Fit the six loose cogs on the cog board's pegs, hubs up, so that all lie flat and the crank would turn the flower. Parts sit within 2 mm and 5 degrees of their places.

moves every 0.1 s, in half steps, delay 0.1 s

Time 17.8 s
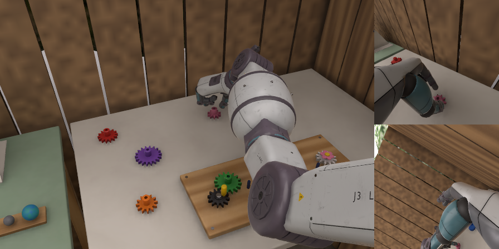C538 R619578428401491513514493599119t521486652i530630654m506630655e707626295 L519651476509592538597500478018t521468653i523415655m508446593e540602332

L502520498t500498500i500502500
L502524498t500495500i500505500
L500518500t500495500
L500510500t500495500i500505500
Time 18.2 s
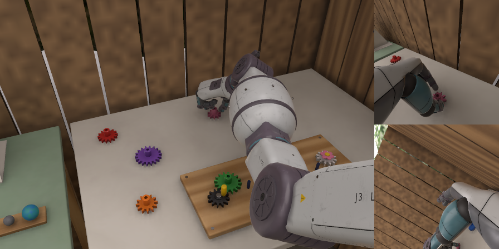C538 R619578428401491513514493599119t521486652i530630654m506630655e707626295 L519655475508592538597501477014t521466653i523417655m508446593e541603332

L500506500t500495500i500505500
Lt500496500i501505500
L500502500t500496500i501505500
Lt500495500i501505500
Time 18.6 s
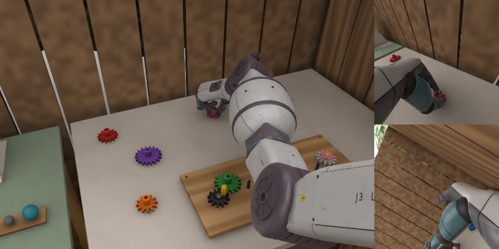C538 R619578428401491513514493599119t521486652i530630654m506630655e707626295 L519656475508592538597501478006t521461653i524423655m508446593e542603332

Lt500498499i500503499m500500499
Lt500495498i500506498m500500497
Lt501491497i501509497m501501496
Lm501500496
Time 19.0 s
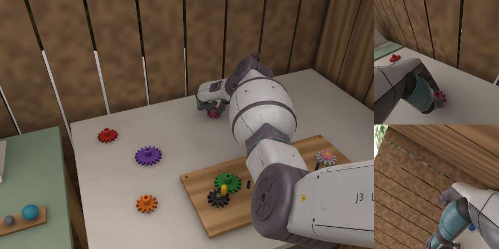C538 R619578428401491513514493599119t521486652i530630654m506630655e707626295 L519657475508592538597501478004t521460653i524425655m508446591e542603332

Lm500500496
L500498502t501491498m500500496
L500490502m500500496
L500478500m500500496
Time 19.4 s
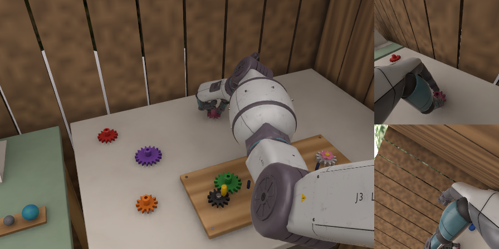C538 R619578428401491513514493599119t521486652i530630654m506630655e707626295 L519656476508592538597501478003t521459653i524425655m509446586e542603332

L501460496500496500500
L504444489500492500500m500500496
L509430467500490500500e491512479
L513430440498488500500m500500496e487524460
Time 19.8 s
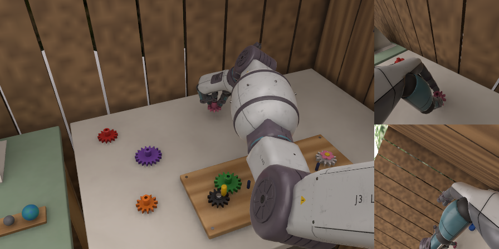C538 R619578428401491513514493599119t521486652i530630654m506630655e707626295 L520647474507592539598501481003t521459653i524425655m509446582e541603331

L515454413498488500500e488538437
L520478397498490500500m500499498e495544423
L522496388498490500500e497546415
L522498388498490500500e499542414
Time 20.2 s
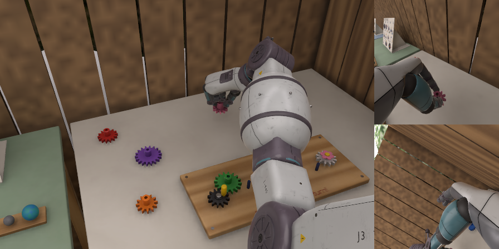C538 R619578428401491513514493599119t521486652i530630654m506630655e707626295 L524638455504592539599501489004t521459653i524425655m509445579e539611319

L522504388498488498500e501538416
L522502390498488498500e504534417
L522502388498490500500e506530417
L524504388498490500500e507528414
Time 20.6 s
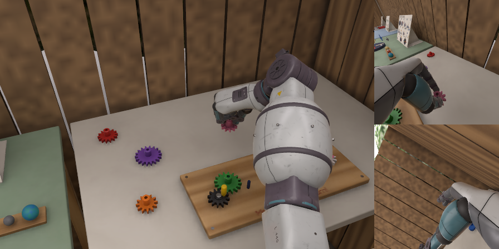C538 R619578428401491513514493599119t521486652i530630654m506630655e707626295 L528638432501592540600501497004t521459653i524425655m509445579e539619301

L522502388498488500500e508524416
L522504388498488498500e510520416
L522506390498490498500e509516414
L521508395498490500500e512514417
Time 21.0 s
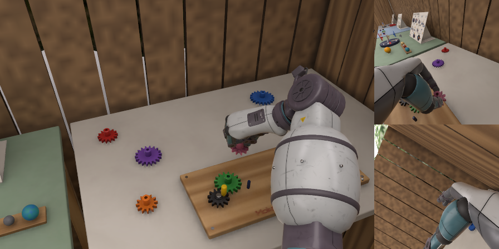C538 R619578428401491513514493599119t521486652i530630654m506630655e707626295 L533638409498592540600500505004t521459653i524425655m509445579e541624282

L518516410496488501500e515510429
L516526433496490501500e516508445
L508524463498492500500e513504466
L504528481e510504481
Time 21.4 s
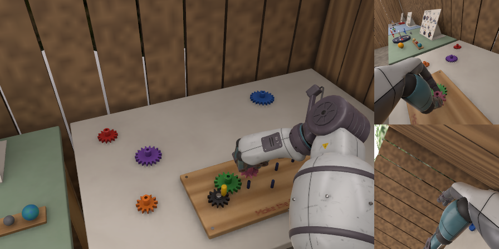C538 R619578428401491513514493599119t521486652i530630654m506630655e707626295 L537641392495592539599501511004t521459653i524425655m509445579e544626267

L501514496e505502495
L502506498498498500500t502491498e502500500
hold
hold
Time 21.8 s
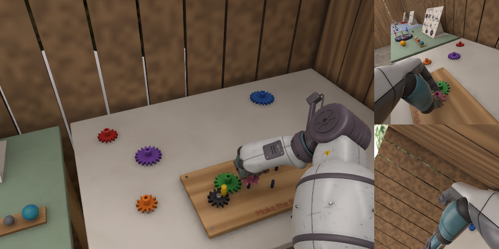C538 R619578428401491513514493599119t521486652i530630654m506630655e707626295 L537644391494592539599501513004t521459653i524425655m509445579e545627265

hold
hold
L498502500502502498500
L498506500501504496500
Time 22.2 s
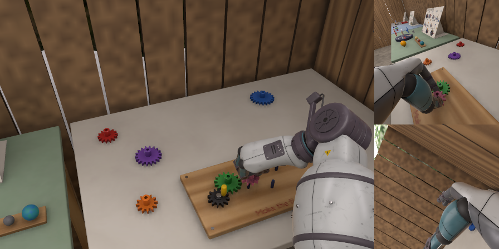C538 R619578428401491513514493599119t521486652i530630654m506630655e707626295 L537644391494592538599501513004t521459653i524425655m509445579e545627265

L498510498
L500510500
L500510500
L500510500
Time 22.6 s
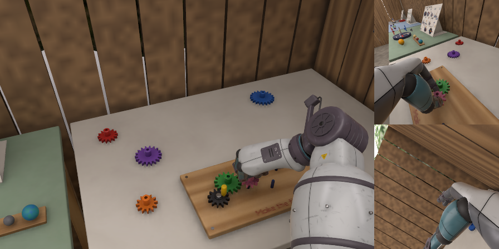C538 R619578428401491513514493599119t521486652i530630654m506630655e707626295 L537646391496592539599499512004t521459653i524425655m509445579e545627263

L500510500
L500510500
L500510500
L500510500
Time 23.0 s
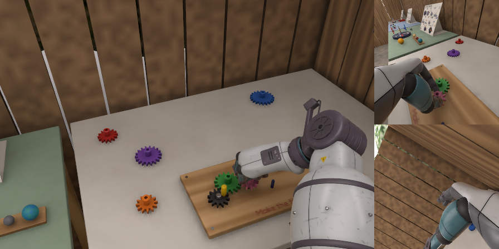C538 R619578428401491513514493599119t521486652i530630654m506630655e707626295 L537648391496592539599499512004t521459653i524425655m509445579e545627263

L500508500
L500508500
L500510500
L500510500
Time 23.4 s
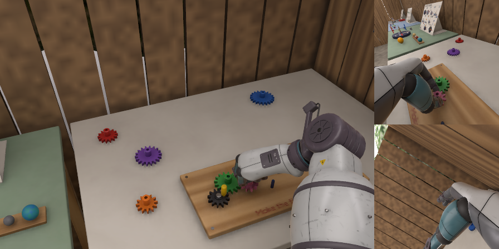C538 R619578428401491513514493599119t521486652i530630654m506630655e707626295 L537650391496592539599499512004t521459653i524425655m509445579e545627262

L500510500
L500510500
L500508498
L500504498
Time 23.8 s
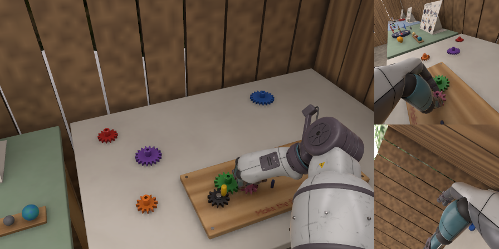C538 R619578428401491513514493599119t521486652i530630654m506630655e707626295 L537652391496592539599499512004t521459653i524425655m509445579e546627262

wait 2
Lt501495499i500504499
L500500502t499500500i500500501
Lt500501500i500499500
L500500500
Lt500501500i500499499e492498500
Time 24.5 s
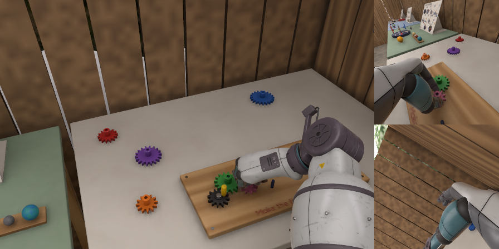C538 R619578428401491513514493599119t521486652i530630654m506630655e707626295 L537652391496592539599499512006t521460653i524423655m509445579e546627261

L500498500t500501500
L498490500t500506500i499495500m500500501
L500482502500502498500t500507500i499494500m500500502
L503468512500506498500t500505500i499496500m500501509
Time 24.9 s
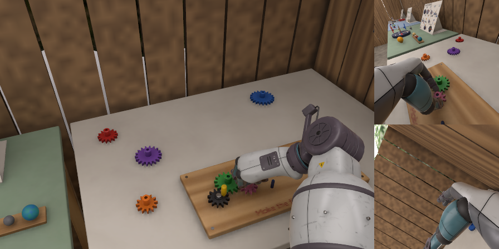C538 R619578428401491513514493599119t521486652i530630654m506630655e707626295 L536651391496592539599499512010t521463653i523420655m509445579e545627262

L507462529500508500500t501500500i500501500m500501506
L514468560500510500500t501502500i500498500m500500506e495498559
L522482587500512500500m500500503e500496580
L525492603500514500500t500503500e506494589
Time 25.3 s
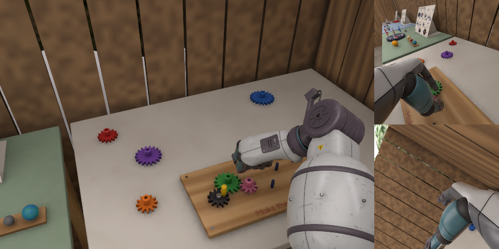C538 R619578428401491513514493599119t521486652i530630654m506630655e707626295 L539645399499592539600498505015t522467653i523417655m509446586e544626268

L528496606502514500500m500500503e512490590
L528498606502514500500m500500503e514488587
L528498606502512500500e514484587
L528500604502512500500m500500503e510480588
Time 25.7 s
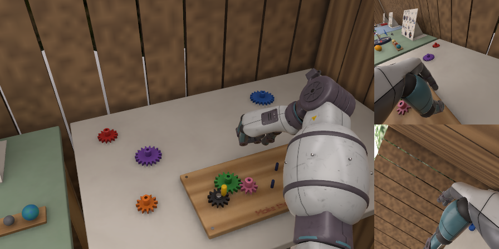C538 R619578428401491513514493599119t521486652i530630654m506630655e707626295 L544644422503592539600499496018t522469653i523415655m509446590e546624288

L530500606502514500500e486468591
L526500607502514502500e484462590
L524498607502514500500e482456592
L528500606502514498500e488452591
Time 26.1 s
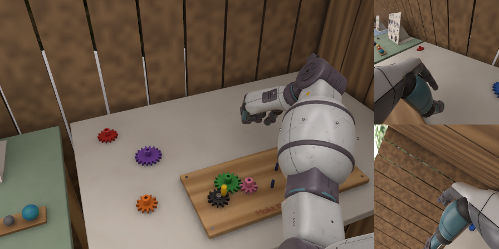C538 R619578428401491513514493599119t521486652i530630654m506630655e707627295 L550644444506592538599500486018t522469653i523415655m509446592e545618307

L528500604502512500500e502454588
L528498604502512500500
L528500604502514500500
L528498606502514500500
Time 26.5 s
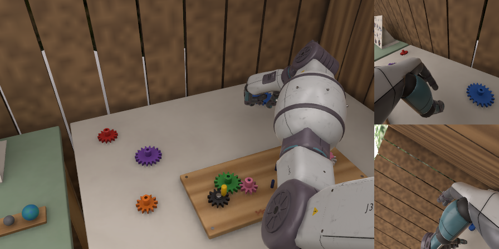C538 R619578428401491513514493599119t521486652i530630654m506630655e707626295 L556644467509592537597500478018t522469653i523415655m509446592e546608326

L528498606502512500500
L528504604502512500500e539436583
L527510601502514500500e541432579
L523520581502512500500e537442563
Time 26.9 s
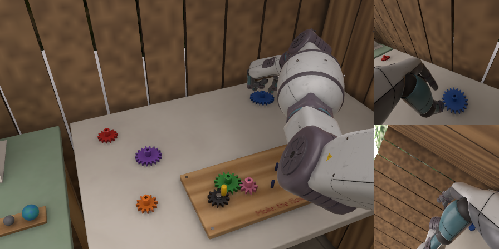C538 R619578428401491513514493599119t521486652i530630654m506630655e707627295 L561644489513592536595500468018t522469653i523415655m509446592e555596345

L517530556504512499500e533456544
L507532529e519478522
L503520514504506501500
L500516500
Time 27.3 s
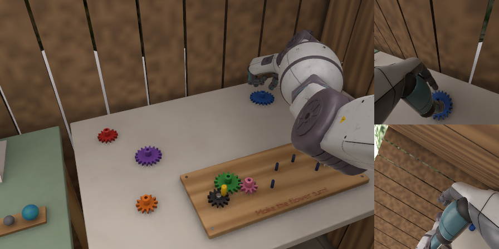C538 R619578428401491513514493599119t521486652i530630654m506630655e707626295 L564649500515592536592500462018t522469653i523415655m509446592e561586356

hold
L500498502
hold
hold
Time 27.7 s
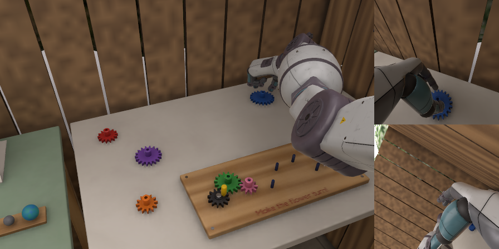C538 R619578428401491513514493599119t521486652i530630654m506630655e707626295 L564651500515592537592500461018t522469653i523415655m509446592e561586355

L500514498498500498500
L499524496t500497500i500502500
L501528496t500494500i501505500
L502520498
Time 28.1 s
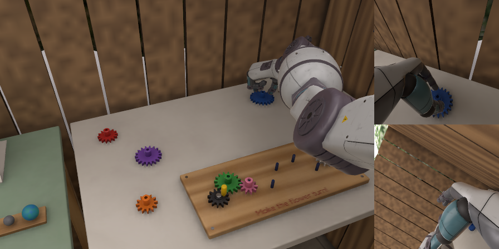C538 R619578428401491513514493599119t521486652i530630654m506630655e707626295 L564654499516592536592499461016t522468653i523416655m509446592e562586356

L502512500t499495500i500505500
Lt500495500i500505500
L500504500t500495500i500505500
Lt500495500i501505500
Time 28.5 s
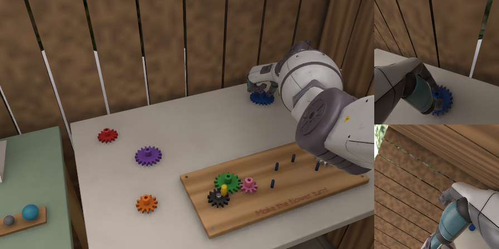C538 R619578428401491513514493599119t521486652i530630654m506630655e707627295 L564656499516592536592499461007t521461654i523422655m509446592e563586356

L500502500t500499500i500501500
Lt500496498i500504498m500500499
Lt500492497i501508497m500500496
Lt501491497i502509497
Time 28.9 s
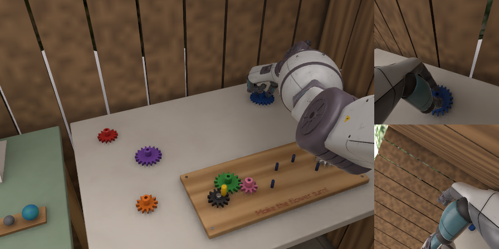C538 R619578428401491513514493599119t521486652i530630654m506630655e707626295 L564657499516592536592499461004t522460653i524424655m509446592e563586356

Lm500500496
Li501508498m500500496
Lm500500496
L500490500m500500496
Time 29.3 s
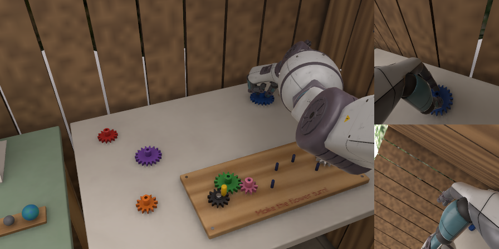C538 R619578428401491513514493599119t521486652i530630654m506630655e707627295 L564657499516592536592499461003t521459653i524424654m509446587e563586356

L500478500
L500460498500496500500m500500496
L498444490500494500500
L494430466500492500500m500500496
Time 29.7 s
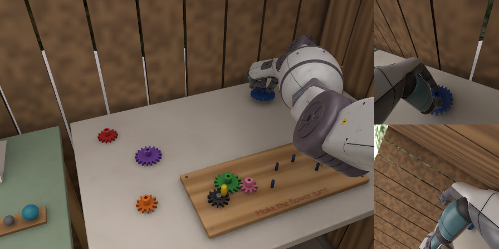C538 R619578428401491513514493599119t521486652i530630654m506630655e707627295 L564651499515592536593499462003t521459653i524424655m509446582e562586355

L490430439500492500500e454546451
L488452412498492500500m500499498e450558431
L487476396498492500500e452564423
L485496389498492498500e458564415
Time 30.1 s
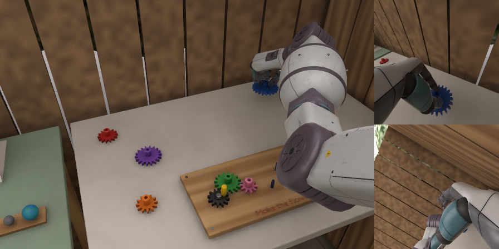C538 R619578428401491513514493599119t521486652i530630654m506630655e707626295 L563638485513592537595500468004t521459653i524424655m509445579e554595345

L485500391498492498500e456556416
L486498392500492500500e449540421
L487504388498492500500e453538418
L485502389498492498500e461536419
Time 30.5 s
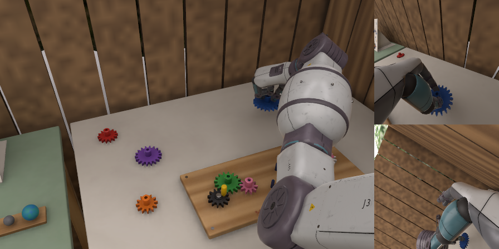C538 R619578428401491513514493599119t521486652i530630654m506630655e707626295 L560638461511592539596500474004t521459653i524424655m509445579e544607327

L487502388498492498500e469534417
L485502389498492500500e471530416
L485500389498492500500e473526416
L485502389498492498500e475524416
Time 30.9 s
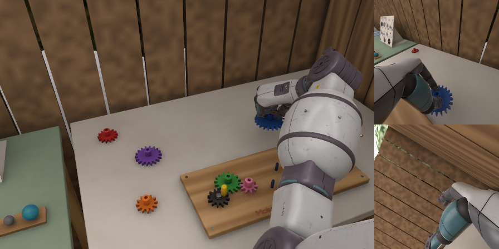C538 R619578428401491513514493599119t521486652i530630654m506630655e707626295 L557638438509592539598499479004t521459653i524424655m509445579e537615309

L487502388498492498500e475520416
L487500388498492500500e477516415
L485500389498490500500e477512415
L485504391498490500500e478508413
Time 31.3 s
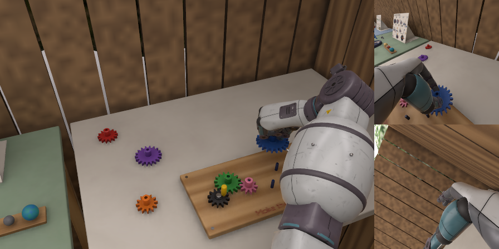C538 R619578428401491513514493599119t521486652i530630654m506630655e707627295 L555638415507592540599499485004t521459653i524424655m509445579e531619290

L486508394498492500500e480504414
L488514412498492500500e487502425
L493524432498492498500e495502442
L495526462498494500500
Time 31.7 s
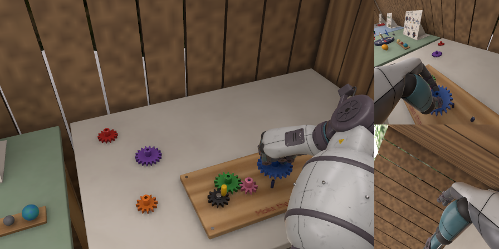C538 R619578428401491513514493599119t521486652i530630654m506630655e707626295 L552640394505592540600498491004t521459653i524424655m509445579e527620272

L498524484498496500500
L499514496
hold
hold
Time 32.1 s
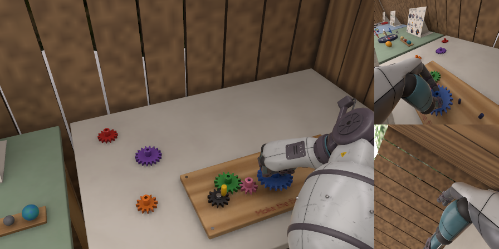C538 R619578428401491513514493599119t521486652i530630654m506630655e707626295 L552644391504592539600498493004t521459653i524424655m509445579e528621267

hold
L500502500
L500504500500498502500
L500506500502496502500
L500508500502494502500
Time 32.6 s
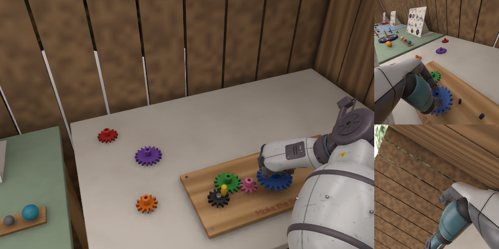C538 R619578428401491513514493599119t521486652i530630654m506630655e707626295 L552644391504592539600499494004t521459653i524424655m509445579e528621267

L500508498502496502500
L502508498502498502500
L502510500
L500510500
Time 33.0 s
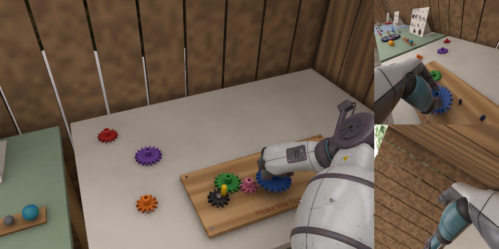C538 R619578428401491513514493599119t521486652i530630654m506630655e707626295 L552646391502591541600500497004t521459653i524424655m509445579e529622266

L500510500
L500510500
L500510500
L500510500
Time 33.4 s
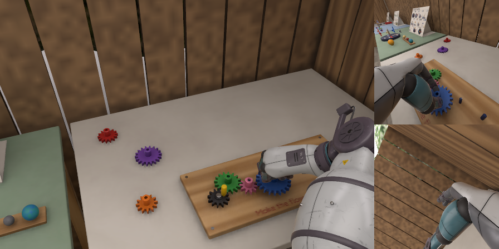C538 R619578428401491513514493599119t521486652i530630654m506630655e707626295 L552648391502591541600500497004t521459653i524424655m509445579e530622265

L500510500
L500510500
L500510498
L500510498
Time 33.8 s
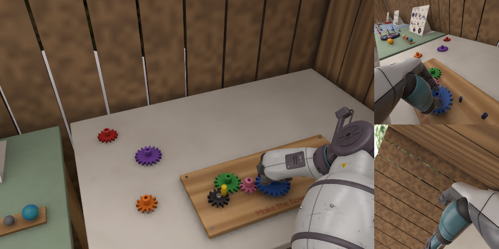C538 R619578428401491513514493599119t521486652i530630654m506630655e707626295 L552650391502591541600500497004t521459653i524424655m509445579e530622265

L500508500t502492498e496498501
L500510500e494498501
L500508500
hold
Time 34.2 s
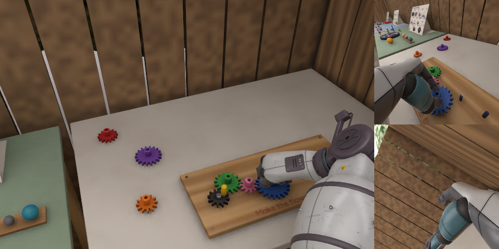C538 R619578428401491513514493599119t521486652i530630654m506630655e707626295 L552652391502591541600500497004t522459653i524424655m509445579e530622264

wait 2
L500500500t501494498i501506498
Lt500498500i500502500
L500498500t500501500i500499500
hold
Lt500501500i500499500
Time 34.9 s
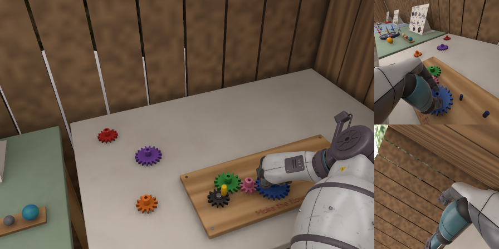C538 R619578428401491513514493599119t521486652i530630654m506630655e707626295 L552653391502591541600500497005t522460653i524424655m509445579e530622264

L500498500t500501500i500499500
L500492500t500503500i499497500
L498482500500498500500t500505500i499495500m500501503
L487468499498492500500t500505500m500500505
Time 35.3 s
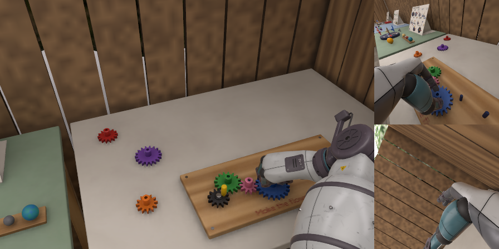C538 R619578428401491513514493599119t521486652i530630654m506630655e707626295 L552651391502591541600500497009t522462653i523421655m509445579e530622264

L470460496496486499500t500501500i500499500m500503507
L441468495496482499500t500503500i500498500m499500509e488494509
L412482491496480499500t500503500i500497500e471488500
L393492489496480501500m500499505e465486491
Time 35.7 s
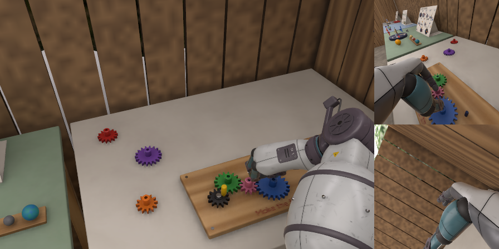C538 R619578428401491513514493599119t521486652i530630654m506630655e707626295 L543645390498592539600499507013t521466653i523417655m509447588e530622266

L389498488496480501500t500502500m500500503e467486489
L389498490496480501500m500500503e467486491
L391500488496480499500e470486495
L391502488496480499500e470486495
